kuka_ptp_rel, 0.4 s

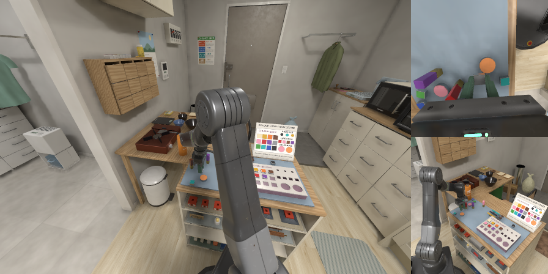R joints -61 38 84 0 57 130, 358 414 64, 0 0 -100, -93 -36 0, 25. Torso joints 335. Base. Camera -97 55 639, 69 50 -52, 58 -81 0

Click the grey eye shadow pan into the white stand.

PTP_REL {A1 10.23, A2 -4.36, A3 5.50, A4 -0.15, A5 -1.17, A6 -10.90}
GRIP(0.0)
